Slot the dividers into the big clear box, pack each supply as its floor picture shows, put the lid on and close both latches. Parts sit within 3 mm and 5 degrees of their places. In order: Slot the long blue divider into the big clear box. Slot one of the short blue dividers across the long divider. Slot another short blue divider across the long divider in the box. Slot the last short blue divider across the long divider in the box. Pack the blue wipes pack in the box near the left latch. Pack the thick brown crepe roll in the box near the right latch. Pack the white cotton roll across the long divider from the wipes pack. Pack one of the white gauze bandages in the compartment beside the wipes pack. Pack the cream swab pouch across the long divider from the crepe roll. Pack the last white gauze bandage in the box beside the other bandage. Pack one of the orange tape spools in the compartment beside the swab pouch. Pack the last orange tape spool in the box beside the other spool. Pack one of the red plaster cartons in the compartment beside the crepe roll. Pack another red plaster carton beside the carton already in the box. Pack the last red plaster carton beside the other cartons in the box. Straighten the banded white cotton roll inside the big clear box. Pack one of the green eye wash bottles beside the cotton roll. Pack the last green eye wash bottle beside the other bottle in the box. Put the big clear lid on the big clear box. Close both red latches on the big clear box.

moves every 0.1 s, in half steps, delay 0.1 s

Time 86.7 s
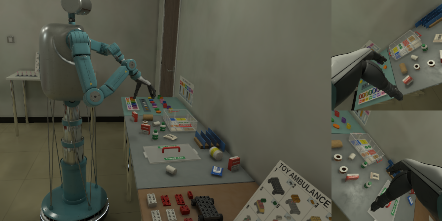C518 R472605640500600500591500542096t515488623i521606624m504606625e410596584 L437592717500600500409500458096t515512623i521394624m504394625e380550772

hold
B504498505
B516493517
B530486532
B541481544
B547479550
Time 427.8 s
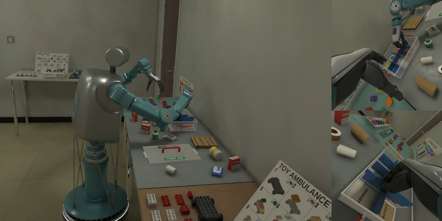C518 R533658706498600500479500598000t516541624i522553625m505554625e505634628 L485619746500600500402500520096t515512623i521394624m504394625e421611796

R504488501496500511500m500492496
R502492501t502522490i498486494
hold
hold
hold
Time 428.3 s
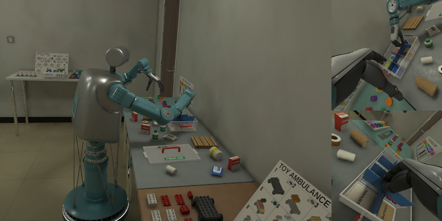C518 R533657706493600498479500598000t516541624i522553625m504554625e506631630 L485619746500600500402500520096t515512623i521394624m504394625e421611796

R501502498502500501500
R501506496507500498500
R501510496507500498500
R501510498
R499510502
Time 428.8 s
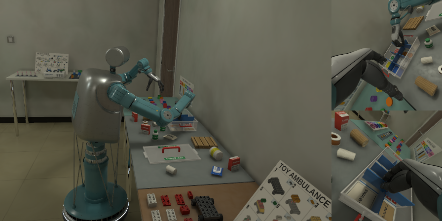C518 R533658706494600502479497598000t516541624i522553625m504554625e505634628 L485619746500600500402500520096t515512623i521394624m504394625e420611796

R500512500
R500512500
R500500500
hold
hold
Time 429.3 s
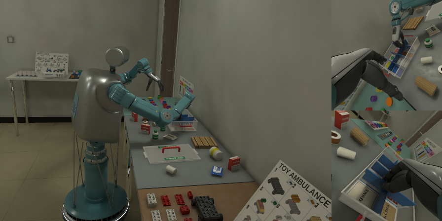C518 R533659706494600502479497598000t516541624i522553625m504554625e505634628 L485619746500600500402500520096t515512623i521394624m504394625e420611796

hold
hold
hold
hold
R500498500
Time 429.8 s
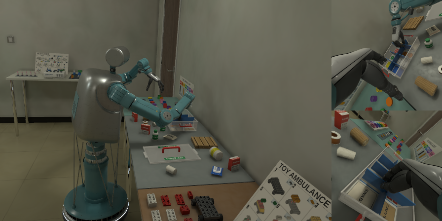C518 R533659706494600502479497598000t516541624i522553625m504554625e505634628 L485619746500600500402500520096t515512623i521394624m504394625e420611796

R502494501
R502492501499500502500
R499492502499502504500
R499496502499502504500
R500498500499500502500
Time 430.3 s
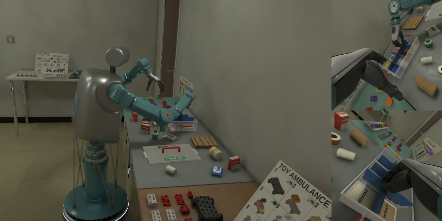C518 R533658706492600501480497598000t516541624i522553625m504554625e505633629 L485619746500600500402500520096t515512623i521394624m504394625e421611796

hold
hold
R500500500
R500504500501500496500
R500508500502500494500
R500510500
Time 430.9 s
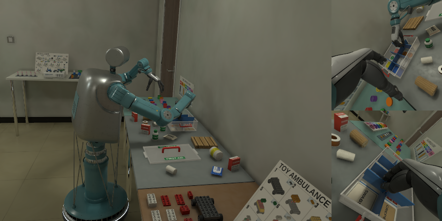C518 R533658706493600502479497598000t516541624i522553625m504554625e505634628 L485619746500600500402500520096t515512623i521394624m504394625e421611796

R500512500t502521491i498485493
R500512500
R500510500
R500510500
R500510500
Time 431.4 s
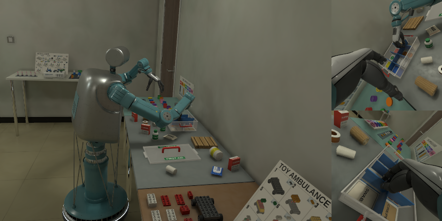C518 R533661706494600502480497598000t516541624i524553625m504554625e504635628 L485619746500600500402500520096t515512623i521394624m504394625e420611796

R500510500
R499510502
R499512502
R498512499
R498510499
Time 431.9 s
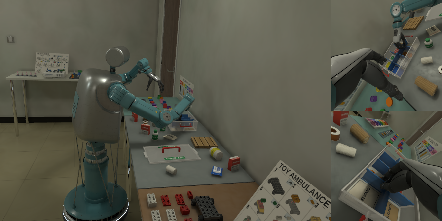C518 R533664706494600502480497598000t516541624i524553625m504554625e503636628 L485619746500600500402500520096t515512623i521394624m504394625e420611796

R500508500
hold
R500502500
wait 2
Rt501511496i497492497m500496498
Rt500499500i500499500m500499500
Ri501501500m500501500
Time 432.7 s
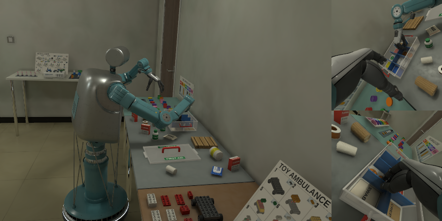C518 R533665706494600502480497598000t516540624i523553625m504554625e503637628 L485619746500600500402500520096t515512623i521394624m504394625e420611796

Rt500499500i501502500m500502500
Rt500499500i500502500m500503500
Rt500498500i500503500m500503500
Rt500494500i499506500m500505500
Rt499495500i498505500
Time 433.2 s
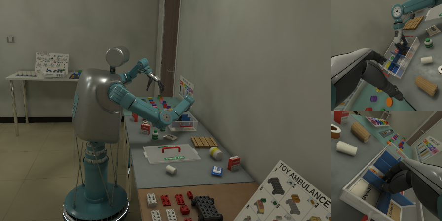C518 R533666706494600502479497598006t516536625i524557625m504558625e503637628 L485619746500600500402500520096t515512623i521394624m504394625e420611796

Rm500503500
hold
R500492500i499501500
R500478500
R500460500
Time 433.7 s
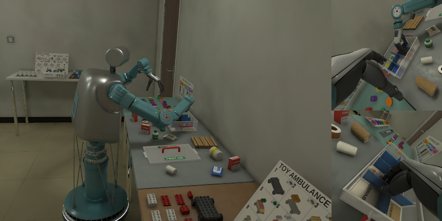C518 R533664706494600502480497598013t515533625i522561625m504561625e504636628 L485619746500600500402500520096t515512623i521394624m504394625e421611796

R500442500
R500438500
R500448500
R500468500
R500486500
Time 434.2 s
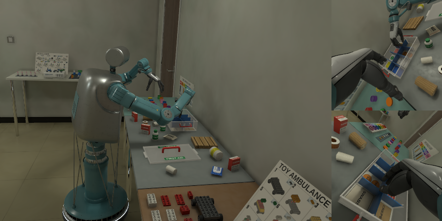C518 R533651706494600502479497598013t515533625i521561625m504561625e506630629 L485619746500600500402500520096t515512623i521394624m504394625e420611796

hold
hold
hold
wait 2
R506502477500510500500t500497500i500503500m500503500 L492512518
R515502450499520497500t500491500i500508500m500509500 L482528540
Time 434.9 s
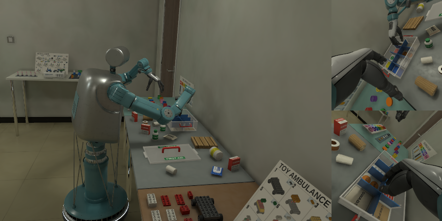C518 R534650703495600502484497599016t515531625i521563625m504563625e506631627 L484620749500600500402500520096t515512623i521394624m504394625e419612797

R520502427497528497500t500486500i500513500m500514500 L473540561
R525504413497534497500t500483500i500517500m500516500 L471544568
R527506406494536498500t500482500i500518500m500518500 L474540559
R528506404494536498500t500484500i500515500m500515500 L482528540
R528506404495538496500 L492514523
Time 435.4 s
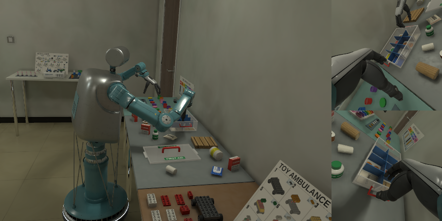C518 R540651682497600500512501599061t515509625i521585625m504585625e504635607 L478629762500600500402501520096t515512623i521394624m504394625e399615801

R527506406495538496500 L497504508
R527506406494536498500
R527506406494536498500
R527504406495536496500
R527504406495536496500
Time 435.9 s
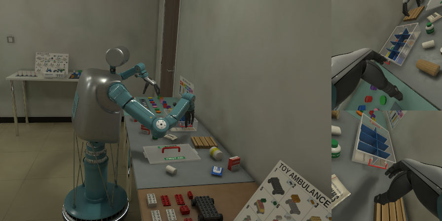C518 R548653656500600496545504589070t515504625i521589625m504589625e498635587 L477630763500600500402500520096t515512623i521394624m504394625e398614802

R528506404495538496500
R527506406495538496500
R527508406494536498500
R527508406494536498500
R527506406495538496500
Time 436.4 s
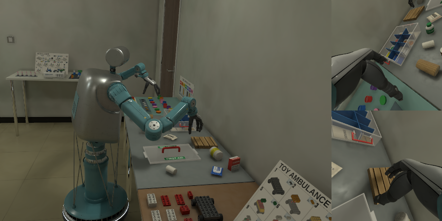C518 R555654631500600491573506568070t515504625i521589625m504589625e490631572 L477630763500600500402500520096t515512623i521394624m504394625e398614802

R527506406495538496500
R527506406495536496500
R527508406495536496500
R527508406495538496500
R529508406495538496500
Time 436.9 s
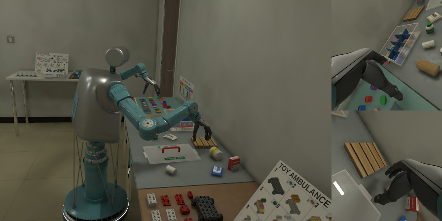C518 R563656605500599487592505539070t515504625i521589625m504589625e483626563 L477630763500600500402500520096t515512623i521394624m504394625e398614802

R527508406494536498500
R528508404494536498500
R527508406495538496500
R527510406495538496500
R527510406493536496500
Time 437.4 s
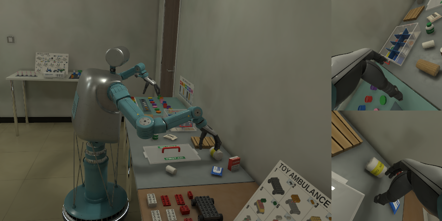C518 R570658580497599484600504506070t515504625i521589625m504589625e481623560 L477630763500600500402500520096t515512623i521394624m504394625e398614802

R529510406493536496500
R529514408495536496500
R527516414495534496500
R520516433495528496500
R515516456496520499500
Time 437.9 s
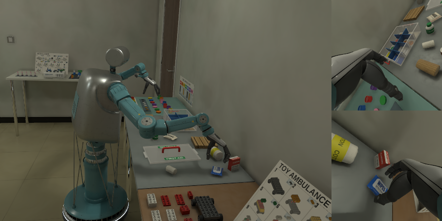C518 R577662557495598481597500475070t515504625i521589625m504589625e484624563 L477630763500600500402500520096t515512623i521394624m504394625e398614802

R507510479498510499500
hold
hold
hold
R502520501
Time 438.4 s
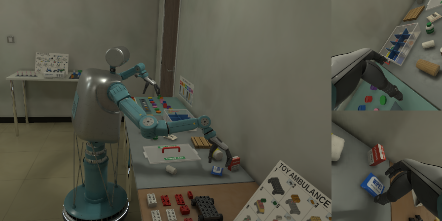C518 R578663554494598481595500470070t515504625i521589625m504589625e485625564 L477630763500600500402500520096t515512623i521394624m504394625e398614802

R501536503498500499500
R501542503
R502536501
R500532500
R500524500
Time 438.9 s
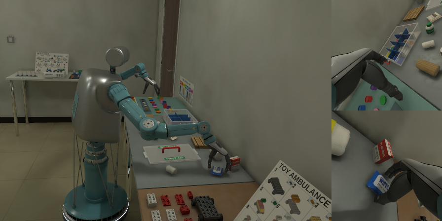C518 R578673554494598480595500470070t515504625i521589625m504589625e485628566 L477630763500600500402500520096t515512623i521394624m504394625e398614802

R500512500
hold
hold
Rt500504500i500494500m500494500
Rt500510500i500488500m500489500
Rt500511500i500488500m500488500
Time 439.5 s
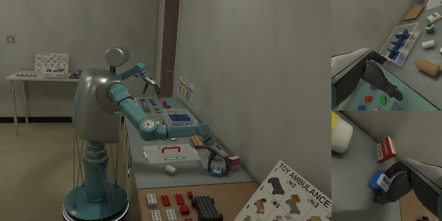C518 R578674554495598480595499470066t515506625i521587625m504586625e485629566 L477630763500600500402500520096t515512623i521394624m504394625e398614802

Rt500510500i500490500m500494500
Rt500508500i500495500m500495500
Rt500503500i500496500
Rt500503500
Ri500497500
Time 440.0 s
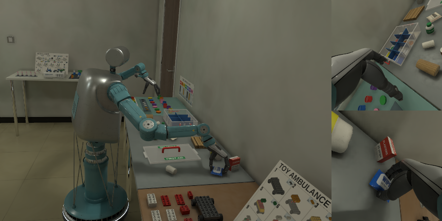C518 R578674554495598480595499470044t515517625i521576626m504576625e485629566 L477630763500600500402500520096t515512623i521394624m504394625e398614802

Rt500505499i500495500m500498500
Rt500506499m500497500
Ri500495499
Rt500504499i500495499m500497499
hold
Rt500502500i500498500m500498500
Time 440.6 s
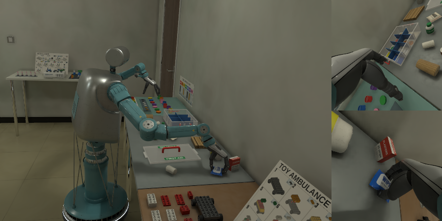C518 R578674554495598480595499470038t515520624i521573625m504573625e485629566 L477630763500600500402500520096t515512623i521394624m504394625e398614802

R499492502500498500500t500501500m500499500
R499478504500496500500
R494460519501490498500t500501500
R485450546503482499500i500499500
R478450571503476497500t500501500
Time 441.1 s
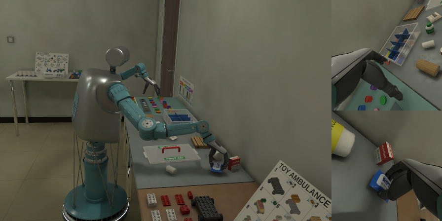C518 R576667559497598480597499478039t515519624i521573625m504573625e483626563 L477630763500600500402500520096t515512623i521394624m504394625e398614802

R473458586503472497500e477478473
R471468594505470497500
R467474599505468497500
R468478601505468497500
R468480601503470497500
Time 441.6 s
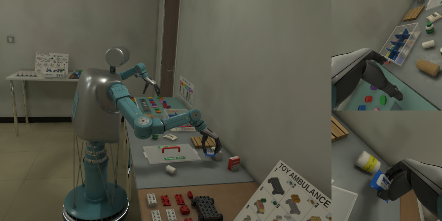C518 R568658587506598483600495508039t515518624i521573625m504573625e478623558 L477630763500600500402500520096t515512623i521394624m504394625e398614802

R468482601503470497500
R466484601505470497500
R469486599505470497500
R469488599505470497500t500501500
R468488601503468497500
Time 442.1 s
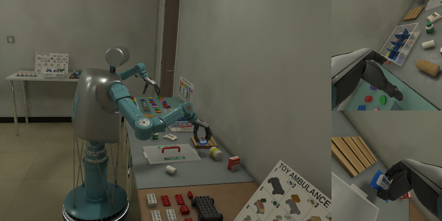C518 R560654611512599488594492532040t515518624i521573625m504573625e480626560 L477630763500600500402500520096t515512623i521394624m504394625e398614802

R468488601503468497500
R469490599505470497500
R469492599505470497500
R469492599503470497500
R468492601503470497500
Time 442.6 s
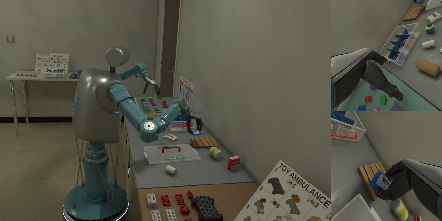C518 R552652638518598495581488557040t515518625i521573625m504573625e486633570 L477630763500600500402500520096t515512623i521394624m504394625e398614802

R468492601503470497500
R468494601505470497500
R469494599505470497500
R469496599505470497500
R469496599503470497500
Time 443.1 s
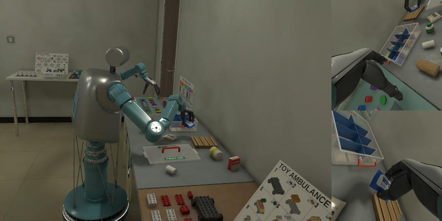C518 R544650665521598504562484576040t515518625i521573625m504573625e494639585 L477630763500600500402500520096t515512623i521394624m504394625e398614802

R469496599504468495500
R468496601504468495500
R468498601505470497500
R471498600505470497500
R469498599503470497500
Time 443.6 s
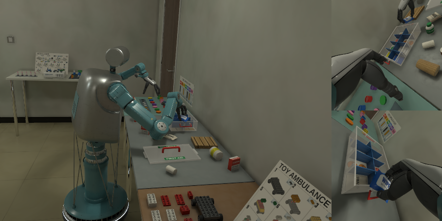C518 R535649692521597513538480590040t515518625i521573625m504573625e499642603 L477630763500600500402500520096t515512623i521394624m504394625e398614802

R469498599503470497500
R468498601503470497500
R468500601506470496500
R469500599506470496500
R471500600503470497500
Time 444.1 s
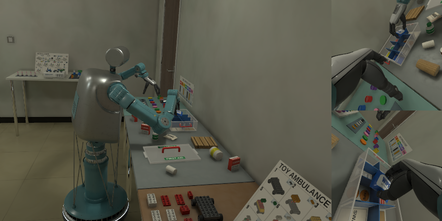C518 R526649722520596522508476597040t515518625i521573625m504573625e501641624 L477630763500600500402500520096t515512623i521394624m504394625e398614802

R471502600503470497500
R470504597506470496500
R471506594506470496500
R475508580503476497500
R482512559503482499500
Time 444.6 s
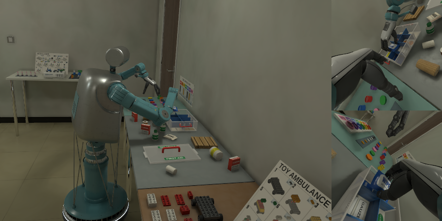C518 R519651745516594529484474595040t515518625i521573625m504573625e499635644 L477630763500600500402500520096t515512623i521394624m504394625e398614802

R491510533503490499500
R498504512
R499500502
hold
hold
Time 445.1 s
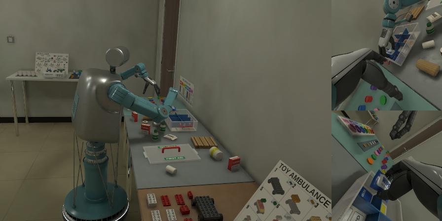C518 R518652750515594531480473594040t515518625i521573625m504573625e498634648 L477630763500600500402500520096t515512623i521394624m504394625e398614802

R501510498
R503518497
R503522497
R501518498
R498510499
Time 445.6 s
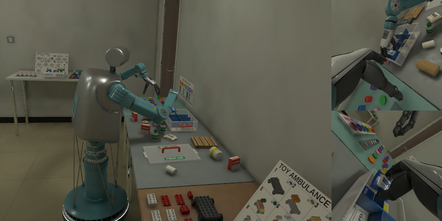C518 R518656749515594531480473594040t515518625i521573625m504573625e497636647 L477630763500600500402500520096t515512623i521394624m504394625e398614802

hold
hold
hold
hold
Rt500501500i500501500m501500500
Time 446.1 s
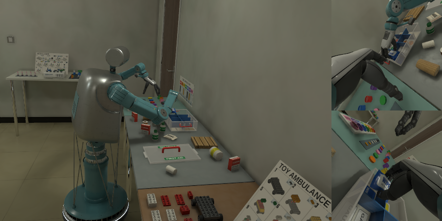C518 R518656749515594531480473594040t515518625i521573625m504573625e497636647 L477630763500600500402500520096t515512623i521394624m504394625e398614802

Rt500498500i500504500m500504500
Rt500495500i500507500m500507500
Rt500495500i500507500m500507500
Rt500496500i500505500m500505500
hold
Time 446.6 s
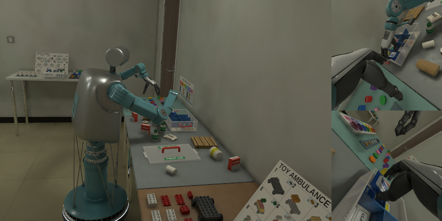C518 R518656749515594531480473594053t515512625i521581625m504581625e497636647 L477630763500600500402500520096t515512623i521394624m504394625e398614802

Rt500499500m500501500
hold
R500492500
R500478500
R500466500
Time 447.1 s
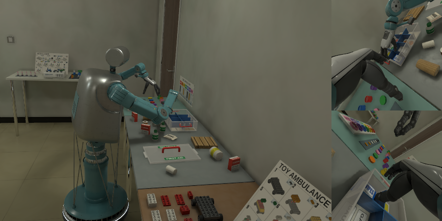C518 R518653749515594531480473594055t515511625i521582625m504582625e498635647 L477630763500600500402500520096t515512623i521394624m504394625e398614802

R500460500
R500468500
R500484500
hold
hold
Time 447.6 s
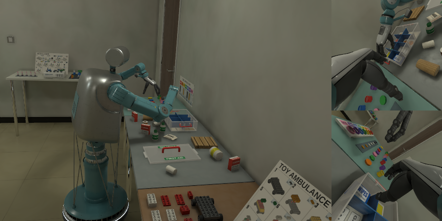C518 R518648749515594531480473594055t515511625i521582625m504582625e499633648 L477630763500600500402500520096t515512623i521394624m504394625e398614802

hold
R497504501497512508500t500506500i500494500m500494500
R496506501492526516500t500511500i500489500m500489500
R495508503491532520500t500512500i500488500m500488500
R496508501491532520500t500511500i500487500m500488500
R496510501491532520500t500511500i500487500m500488500
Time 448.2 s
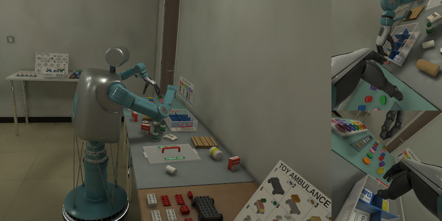C518 R516650749507597522507478597027t515525625i521567626m504567626e498633650 L477630763500600500402500520096t515512623i521394624m504394625e398614802

R496508501491532520500t500511500i500494500m500489500e501492509
R497510501491532520500t500505500i500494500m500494500e507484504
R500508500491532520500t500505500m500497500e504484508
R498508499491532520500t500503499i500496499m500498499e506482508
R497510501491532520500t501508498i500494498m500497499e511474506
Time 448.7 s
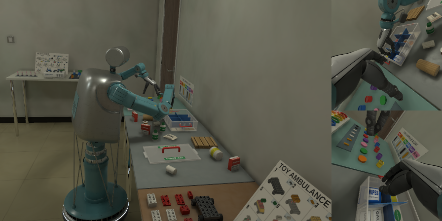C518 R515652749495599514535489593010t515534625i521559626m504559626e498630652 L477630763500600500402500520096t515512623i521394624m504394625e398614802

R502512501491532520500t500502500i500499500m500499500e511472506
R502510501492530518500i500501500m500501500e506476508
R500506500496520513500e503486505
Rt500499500
R500500500
